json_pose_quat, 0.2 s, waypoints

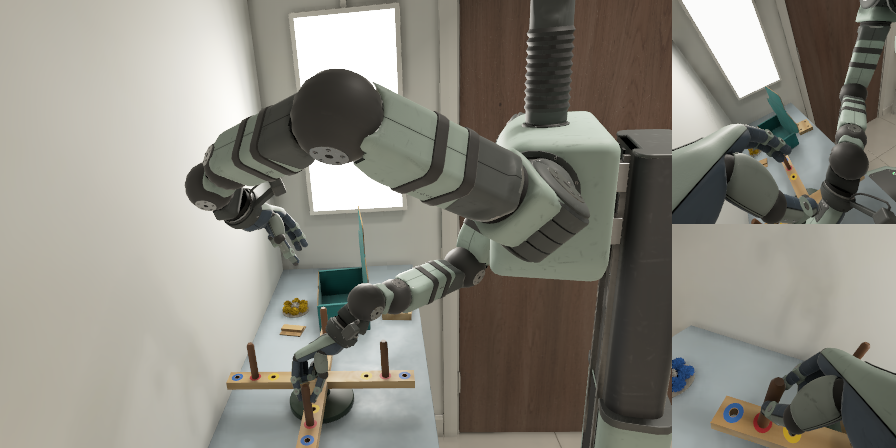R 440 180 125, -3 53 -84, 100 3 -2, 4, tips 14 27 104, 14 50 105, 6 38 53, -9 36 47. L 442 143 398, -47 -12 -88, -25 97 0, 53, tips 12 -7 105, 20 -72 106, 6 -72 105, -9 -34 55. Base. Camera 102 844 720, 33 -88 -34, -94 -32 -8
{"right": {"position": [0.440, 0.180, 0.125], "rotation": [0.205, -0.671, -0.687, -0.189], "gripper": 0.004, "thumb": [0.014, 0.027, 0.104], "index": [0.014, 0.050, 0.105], "middle": [0.006, 0.038, 0.053], "ring": [-0.009, 0.036, 0.047]}, "left": {"position": [0.442, 0.143, 0.398], "rotation": [0.246, 0.124, -0.961, 0.031], "gripper": 0.053, "thumb": [0.012, -0.007, 0.105], "index": [0.020, -0.072, 0.106], "middle": [0.006, -0.072, 0.105], "ring": [-0.009, -0.034, 0.055]}, "base": [0.000, 0.000, 0.000]}

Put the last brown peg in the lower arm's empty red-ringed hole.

{"right": {"position": [0.439, 0.180, 0.125], "gripper": 0.000, "thumb": [0.014, 0.030, 0.103], "index": [0.014, 0.048, 0.104]}, "left": {"position": [0.443, 0.144, 0.398], "thumb": [0.013, -0.006, 0.105], "index": [0.019, -0.071, 0.106]}}
